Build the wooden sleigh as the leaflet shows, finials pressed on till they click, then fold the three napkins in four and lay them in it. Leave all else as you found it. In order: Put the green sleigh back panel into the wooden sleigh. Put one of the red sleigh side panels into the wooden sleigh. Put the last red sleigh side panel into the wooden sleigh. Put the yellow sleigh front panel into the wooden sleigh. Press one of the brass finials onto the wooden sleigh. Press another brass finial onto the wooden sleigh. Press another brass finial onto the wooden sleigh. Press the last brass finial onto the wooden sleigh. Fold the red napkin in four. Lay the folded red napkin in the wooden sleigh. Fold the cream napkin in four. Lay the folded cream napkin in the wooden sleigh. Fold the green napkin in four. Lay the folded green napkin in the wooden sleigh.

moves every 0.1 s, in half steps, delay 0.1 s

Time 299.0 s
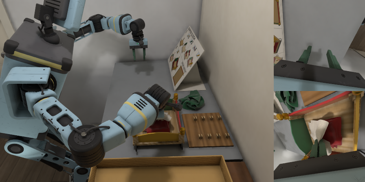C535 R509662432501586550499550414003e452616352 L492651557500600500400500502051e425601596

R500522480
R500524480
R500522480
R500520483
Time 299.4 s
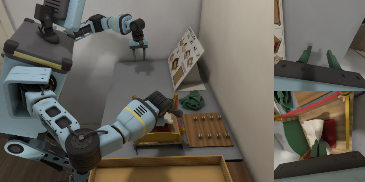C535 R509667428501586550499550414003e449618350 L492651557500600500400500502051e425601596

R500516486
R500512492
hold
hold
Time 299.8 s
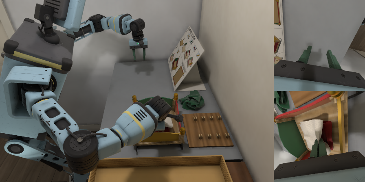C535 R509670426501586550499550414003e448619349 L492651557500600500400500502051e425601596

R500500500
hold
R500500500500500500521
hold
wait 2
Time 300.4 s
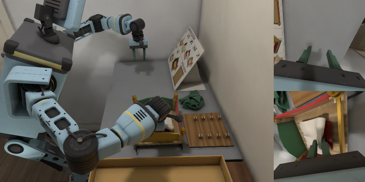C535 R509670426501587550499550413024e448619349 L492651557500600500400500502051e425601596

R499498499
R500492494
R501482490
R500470483
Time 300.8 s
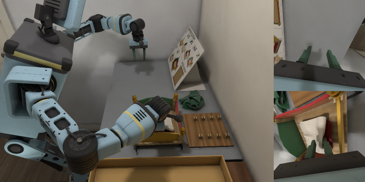C535 R509669425501586550499550414024e448618349 L492651557500600500400500502051e425601596

R498462479500500500504
R500454480494500500500
R498452487490500502507
R497452503482500502500
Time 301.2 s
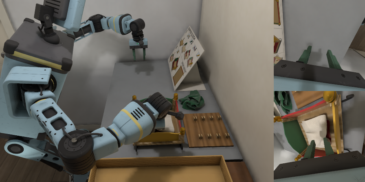C535 R509660421501588548499548412034e447615348 L491651557500600500400500502051e425601596

R493456516473500502505e533468526
R493458524469500500500e539466535
R493460527469498500505
R492466531469498500500
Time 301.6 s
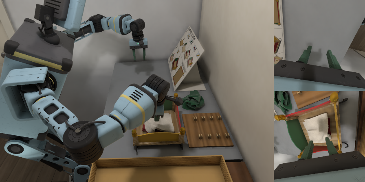C535 R507650425501595530498530405045e455608354 L492651557500600500400500502051e425601596

R492474534469500500504
R493476538472500500500
R492478537475500500500
R493484530480500500500
